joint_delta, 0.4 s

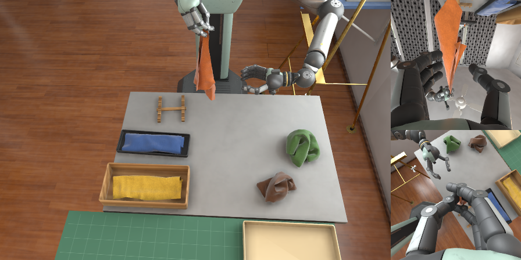R joints 153 25 -126 92 -35 45 -149, 585 -22 1215, 32 49 -81, 87 -50 4, 0, tips 0 0 143, 23 -7 143, 0 14 149, -23 -4 143. L joints 78 57 -87 85 -15 60 -23, 609 140 982, 1 -100 -10, 100 1 1, 49, tips 0 34 145, 23 -33 147, 0 -33 147, -23 -33 147. Torso joints 607. Base. Camera 1421 11 1870, -54 -6 -84, -5 100 -4

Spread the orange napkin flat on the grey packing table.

Rt500512493i500500500m500483494r500500499 L500500500500500500500501t500500500i500500500m500500500r500500500 B500500500
